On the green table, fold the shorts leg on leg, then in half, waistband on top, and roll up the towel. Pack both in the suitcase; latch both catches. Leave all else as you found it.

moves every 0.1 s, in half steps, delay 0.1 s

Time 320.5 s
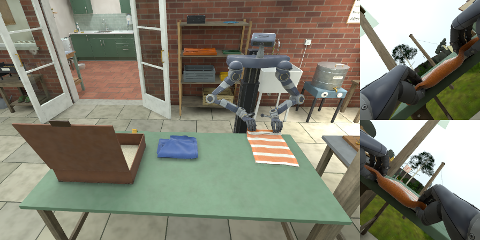C531 R648730582510565425511424436002t516542620i521559624m504560623r487559622l472561609e574702678 L689731577479563425520578560005t516461622i521441625m504440624r488443621l472442609e773702666

R500498500504500499500t502517493i499484495m501495499r500498500l500498500 L500498500504500499500t502482492i499513495m500505498
R502496500508500500500t502519492i499483494r500498500l500498500e496496493 L498496500508500500500t502481492i499514495
R502494500512500499500m500494499r500497500l500498500e496496491 L498496500512498499500t503477490i499516494m500506498
R501492498516500498500t502520490i500483493l501498500 L498494500516500498500t503476489i499517494
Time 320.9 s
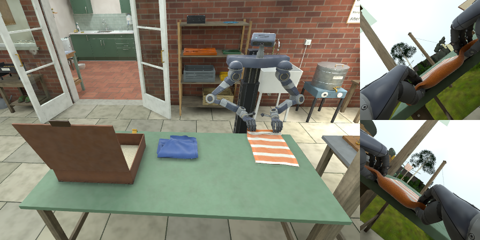C531 R648730581511568427511426433002t516542621i520559625m504559624r487557622l472558609e573702677 L689731576479565427520576562005t516461622i521441625m504441624r488444622l472443609e773702666

R499490496520500499500t503521490i500482493m500494498r500498500l501498500 L498490499520500499500m501507498r500502500l501501500
R499488496522500499500r500498500 L499490496522500499500t503475488i499518493l501502500
R501486494526500498500m501494498 L501488494526500498500r500502500
R500484492531500499500i500481493l500499500 L503484493532500497500i500518493m500507497r500502500l500502500
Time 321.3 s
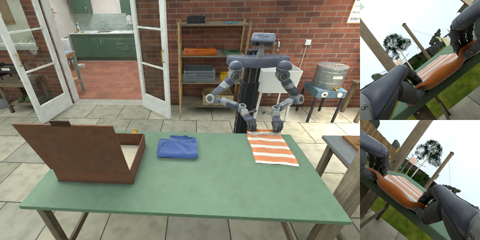C531 R648728580511579440510439421001t516542622i520558625m504558624r487554622l473556609e573701676 L688730576481577439520564574004t515461623i520442625m504442624r487446622l473444609e773702666

R500484490534500498500t503522490 L501482494536500498500
R500484490536500498500m500494498r500499500l500499500 L498484492538500497500
R500486490536500498500t502524489m500493498l500498500 L498486490538500497500t504474488
R500486490536500496500i498481492m500493497r500498500 L498486490536500498500i500518493
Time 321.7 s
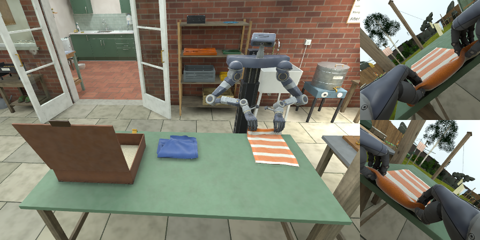C531 R648725579513592463509462408001t517541622i521557626m504557624r487553622l473555609e572700666 L689727574482591463521540589004t515461623i519442625m504442624r487447622l472446609e774699654

R499488488534500496500t502525488 L498486490536500498500
R501490485533500499500m500493497l500499500 L497488488536500498500t504473488m501507498r500501500e498464429
R500490484533500499500 L499490486534500498500t504473487l500501500e496458431
R499490480534500496500 L500490484534500498500i501519492
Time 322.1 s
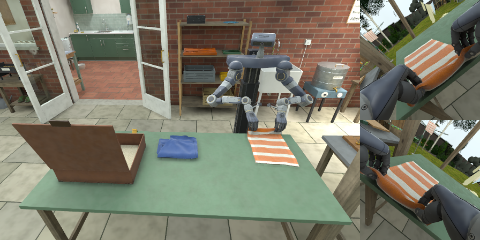C531 R648723576514598488509487401001t515541622i517557625m503556624r487551622l473553609e572695651 L688724572484598489522514596003t515461623i518442626m504442624r487447622l472446609e773692638

R499492478534500496500 L498492482534500498500m500508497
R497494478533500499500 L498494482534500498500t504472487
R497498480533500499500 L500496482534500498500i502519493
R499500480534500496500i502481493e514466447 L499500480534498498500r500501500
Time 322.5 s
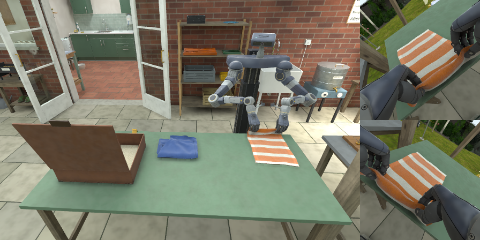C531 R647722572516598514509512401001t515541623i517557625m503555624r487551622l472553609e574688638 L688723569486598516522488597003t514461623i517442625m503443624r487448622l472447609e770684625

R499504478534500496500 L497504480534498498500
R498506476533500499500r500499500 L497504480534500498500t504471486i501519492m501508497r500502500l500501500e468472458
R499508480533500499500t504527487i502480492l500499500 L499506480533500499500e466474461
R498508482530500497500 L500508482531500499500i500519492e463480465
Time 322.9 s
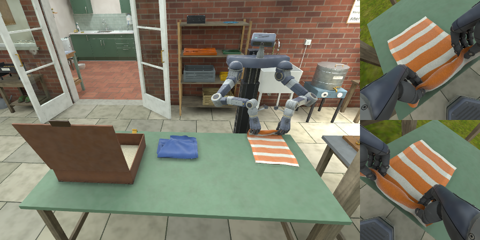C531 R647723567518590539510538408001t515540623i517557626m503555624r487551622l472553609e578681627 L688724565487590541521462590003t515462624i520443626m504443625r487449622l472447609e764678615

R498512484526500498500 L499510486526500498500
R498516484524502498500 L499512486524500498500
R499520488522502499500 L499516488522500499500
R500520490516500500500m501494498 L500516490516500498500i500519492
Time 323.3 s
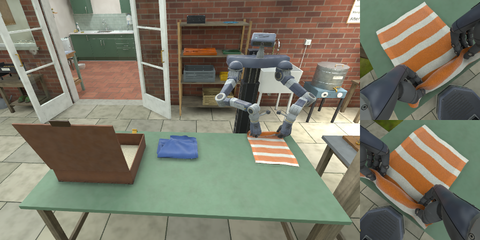C531 R647726564520580557510556418001t515540623i516556626m503554624r487550622l472552609e585678620 L687726561488580559521444580003t515462624i520443626m504443625r487450622l472447609e756675609

R499518496510500500500 L501516496512500499500
R499516502506500501500 L500516502
R499512506 L499512506502500500500
R500506508 L500504508
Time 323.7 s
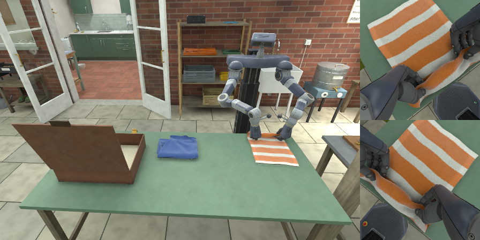C531 R647729563520575563510563423001t515540623i516556626m504554624r487550622l472552609e590677617 L687729561488575565521438575003t517462624i523444626m504444625r487450622l472447609e751675606

R501502512500500500500 L501502514t502470486
R500502516 L502504518
R501504520 L503502520
R501502522 L503502524
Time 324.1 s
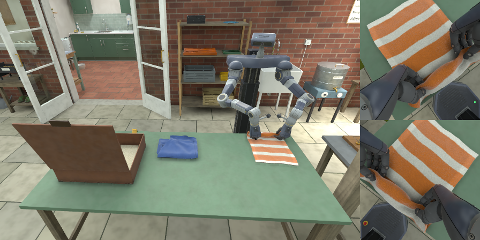C531 R647730565520575563510562423001t515540623i516556626m504554624r487550622l472552609e589678618 L687729563489575565521438575003t517462624i523444626m504444625r487450622l472447609e752675607

R502502526 L502502528l500501500
R502504528 L503502530
R501502522r500499500 L501502522
L501502512
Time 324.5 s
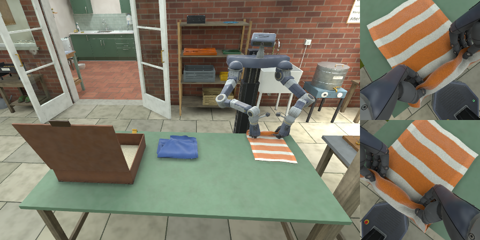C531 R648730570520575563510562422001t515540623i516556626m504554624r487550622l472552609e587680620 L688729568489575565521438575003t517462624i523444626m504444625r487450622l472448609e755677610

hold
hold
R499500504 L501500504
R499498504498500500500t504527487 L500498502
R501496504486500501500t503521491i503484494m501496498r500502500l500502500e484500510 L500498502
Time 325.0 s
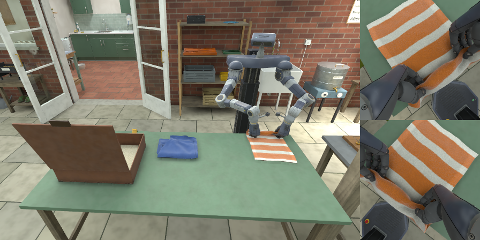C531 R647729570520575563510563423001t515540623i516556626m504554624r487549622l472552609e586681621 L688729568489575565521438575003t517462624i523444626m504444625r487450622l472448609e756678610

R503496503472500502500t501506498i504494498m501501500r500507500l500505500 Le501492496
R502496501469500501500t500496501i504502499m500505501r500506499l500508500
R502498500476500502500t499494501i502503499m500505501r500509500l500507500
R501498498478500501500t498491501i501505499m500507500r500508500l499508500
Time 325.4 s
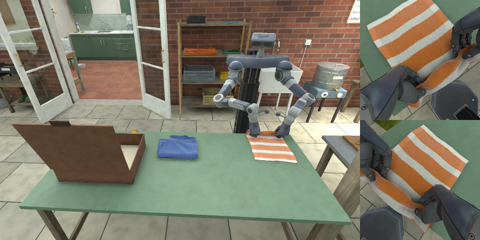C531 R648729570519584550510549413003t516539623i520558626m504557625r487554621l472556609e582682625 L688729568489575565521437575003t517462624i523444626m504443625r487450622l472448609e756677610

R502498500478500501500t499492501i501505500m500504500l500506500
R500496500478500501500t499491500i500505500m500504500r500506500l500506500
R500496500478500501500t500492500i500504500m500503500r500505500l501505500
R502496500478500501500t500492500i500503500m500504500r500505500l500505500
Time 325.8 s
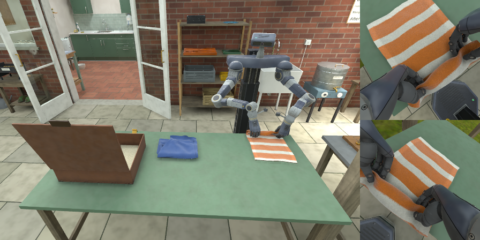C531 R648729569518592535510534406019t515529624i521563625m504563625r487562621l472565609e579685629 L688729568489575565521437575003t517462624i523444626m504443625r487450622l472448609e756677610

R502496500478500503500t500494500i500503500m500504500r500504500l500504500 L500500502498500500500
R500496502478500501500e488508519 L500498502486500501500t501477490i497514494m500506497r500499500l500498500
R499496504476500502500 L499496502471500501500t499492497i497504498m500501499r500494500l500494500
R501494506474500502500 L498496500470500503500t498503500i498498499m500498500r500490500l500491500
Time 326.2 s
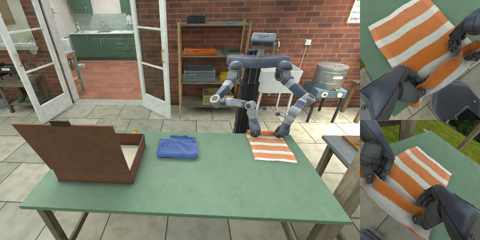C531 R648728567517597519509517402031t515522624i521567625m504567625r487568621l472570609e576687634 L688729568488578562521441578003t517462624i523444626m504443625r487450622l472448609e757677611

R501494506472500502500t500501500r500497500l500498500 L498496500476500503500t499505500i499497499m500497500r500491500
R501496506474500502500t500507499i500498500m500498500r500495500l500495500 L498498500478500501500t499508500i499496499m501495500r500493500l500493500
R501494506476500502500t500503500i499500500m500499500r500498500l500498500 L498498499478500501500t499507500i499496499m501495500r500496500l500494500
R499478506480500501500t501506499i500498499m500498499r500497500l500496500 L500496498478500501500t499508500i500494499m500495500r500495500l500494500
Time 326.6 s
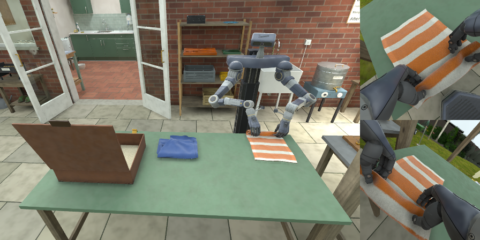C531 R648727568515599498509497400030t515522624i521567625m504568625r487566622l472568609e575692641 L687729567487589545521458588012t515466624i521439625m504440625r487440622l472439609e762680615

R501466512485500499500t500499500i500501500m499500500r500503500l500503500 L500496500480500501500i500495500m500496500r500495500l500494500
R501476531t500500501m500502500r500504500l500504500e493500514 L500496500478500501500r500495500
R500490545t500498501i500503501m500501501r500503500l500503500e490502521 L500496500478500503500i500498501m500497500l500497500
R502498553502500501500t500504500i500499500m500499500r500496500l500496500e494508526 L499494502476500503500
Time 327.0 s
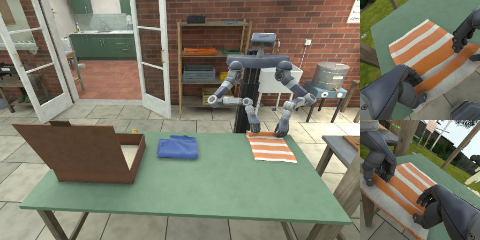C531 R648722570515598487509486401027t515525624i521567625m504567625r487566622l472568609e574694646 L687729566487595529522474594025t515474624i521433625m504434625r487434622l472432609e766682619

R502502551504500501500t501507499i500497500r500501500l501500500e496508526 L501494504474500502500r500499500l500498500
R502510534506500499500t500505499i500498500m500499500l501502500e498506517 L501496506473500500500
R501520514506500501500t500498500i500502500m500502500r500505500l500505500 L499496506474500502500i500499500r500499500e514514525
R501524504508500500500t499494500i500504500m500504500l500504500 L499496504474500502500
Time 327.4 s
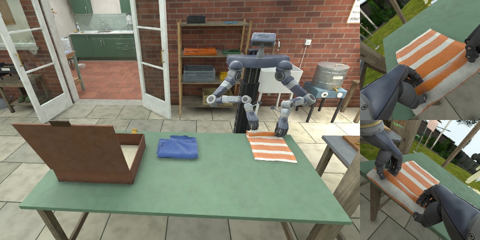C531 R648723580515598490509488401021t516530624i521566625m504566625r487567622l473568609e573696652 L687728566485598510522493597027t515474624i521432625m504432625r487432622l472430609e769686625

R501522504t500493501i500504500m500504500r500503500l500503500 L501492504476500502500
R499518506i500503500m500504500l500503500 L500478508480500503500
R499512506498500500500i500502500r500502500 L501466512486500501500t501500500i500501500r500502500l500502500
R501504504 L506476527r500500499l501500500
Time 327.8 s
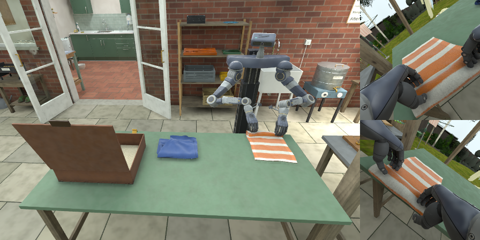C531 R649728581515599493509492401032t515524624i521570625m504570625r487571622l473573610e573697653 L687725566483598492522511597028t514475624i521431625m504432625r487431622l472429609e771689631

L514492542r500502500l500502500
L514498550502500500500t500496500i500502500m500501500r500505500l500505500e519502528
R500500502 L513500548504500499500t500494499i500503499r501500500l500499500
L510510533506500499500t500496499i500502499r500498500l500498500
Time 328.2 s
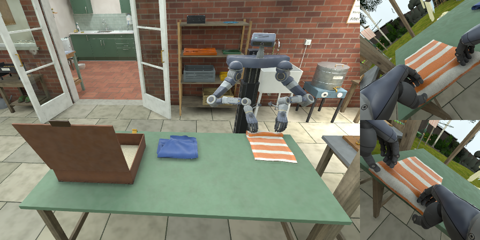C531 R649729581515599492509491401034t515523625i521571625m504571625r487572622l472574610e573697654 L689722574484598490522514597026t515474624i521433625m504432625r487434622l472432609e774690636

L503520514508500500500t500502500i500498500m500498500r500495500l500495500
Rm501500500 L499524506508500500500t500506501i500496501m500497500l500497500
L499524504506500499500t500507501i500494501m500496500r500496500l500496500
Rm501500501 L499518504
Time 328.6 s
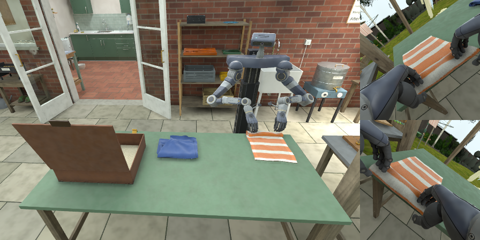C531 R649729582515599492509491401034t515523625i521571625m504572625r487572622l472574610e573697654 L690725578484598494522509597024t515471623i521433625m504432625r487431622l472429609e775691639

Rm500500501 L499510506498500500500
hold
Lt500501500
Rr501500500
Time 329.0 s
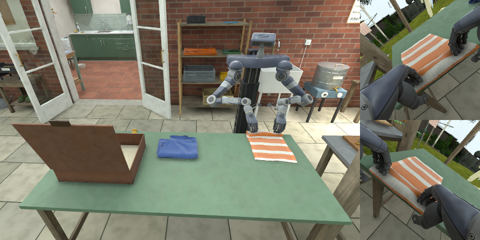C531 R649729582515599492509491401034t515523625i521571625m504571626r487572622l472574610e573697654 L690728579484599495522509597033t515477624i521428626m504429625r487428622l472426609e775692641

hold
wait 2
R493506504486500501500 L509506502484500500500
R485510506470500503500m499500499r499500500 L515510505469500501500
R490510509466500502500 L512508507466500504500
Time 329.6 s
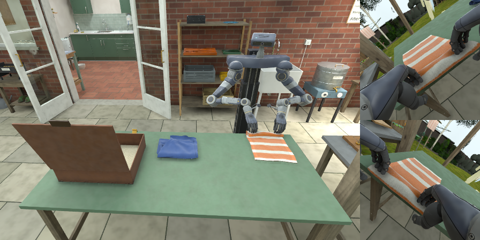C531 R648729581514598485509484402034t515523625i521571625m504571626r488572621l472574610e573698656 L691730578484598487522517596034t515478624i521428626m504429625r488428622l472426609e776693644

R496510507466500502500 L505508505466500502500r500501499
R497510505466500502500 L501508504466500502500
R499510502466500502500r500499500 L500510502466500502500
R499508502466500502500e512512551 L500508502466500502500m499500501e486520563
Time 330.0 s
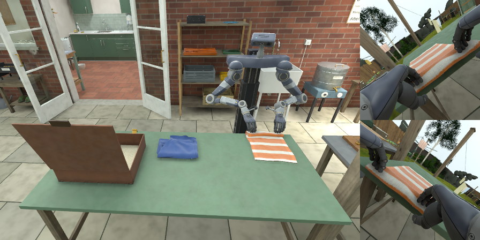C531 R646731582513590459510458410034t515523625i521571625m503571625r487572622l472574610e573701671 L692731578482591462521542588034t515478624i521428626m504429625r488429621l472426609e776699660

R499508502466502502500t500502500i500498501m500498501r500497500l500497500e509506537 L500508502466500502500t500498500i500503500m500502501r500502501l500503500e487514550
R500508502468500503500t500506499i500498500m501500500r500495500l500495500e503502522 L500506502467500501500t500495499i500504499m500501500r500506501l500506500e492508535
R502506500468500503500t500504500i500497500m501498501r500497500l500497500e499498506 L500504500469500501500t500497500i500504500m500503500r500502501l500503500e496502519
R501506498467500501500t500505499i500496499m500499500r500494500l500495500e496496491 L500504498472500502500t500496499i500503499m500502499r500506500l500506500e499500502
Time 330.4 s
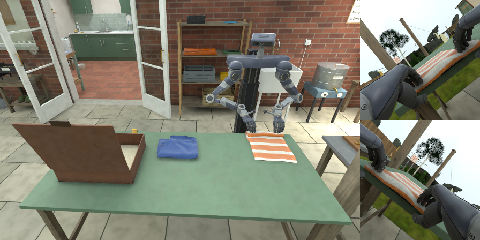C531 R646732581511577438511437423029t515526624i521570626m504570625r487569622l472571610e575703680 L692732578481578440521563575029t515475624i521431625m504430625r488432622l472430609e773702671

R501504498469500501500t501510498i500493499m500497500l500496500e493496479 L500504498472500502500t501489498i500506499m500504499e505496485
R500502498470500503500t500502500i500496500m500495500r500497500 L498502499469500501500t500498501i500503500m500504500r500503500l501502500e507494470
R501502498470500503500t500505499i500497500m500498500r500497500l500497500 L498500499472500502500t500499501i500503500m500504500r500503500l501502500e506494464
R502498500480500501500t499498501i500498500m500498500 L498498500482502502500t499501502i500502501m500504501
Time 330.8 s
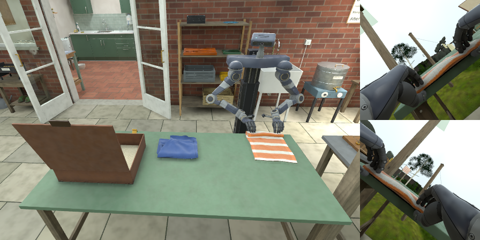C531 R647733580510561421512421440019t516532624i521565625m504566625r487565622l472566610e574702677 L692733577480562425520578559019t516469624i521436625m504435625r488436622l472434609e774702669

R502494501t500502499i500498499r500496500l500496500 L498494500t500496499i500502500m500501500r500504500l500504500
R500494502t501513496i499492498m500495499 L500492500t500498500m500502500
R500494502t502525490i499486495m500492497r500497500 L500492502t500493498i500503499m500502499r500505500l500505500
Rt503525489i499486495m500492497 L500496502t501486496i500507498m500505499
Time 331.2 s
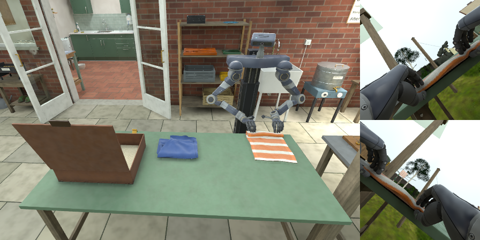C531 R647732579510556418512417445010t516538622i521561624m504564625r487561622l472563610e575703676 L692732576479558422520581555015t515468624i521438625m504437625r488439622l473437609e774701666

R500498500t502519492i500488496m500494498r500498500l501498500 Lt502478492i500511497m500506498
Rr500498500 Lt502483493i500509497
Rt502516493m500495498r500498500l500498500 Lt501491496i500506498m500503499r500502500l500502500
Rt501514494i499488496m500494498r500497500l500498500 Lt501499500i500504499
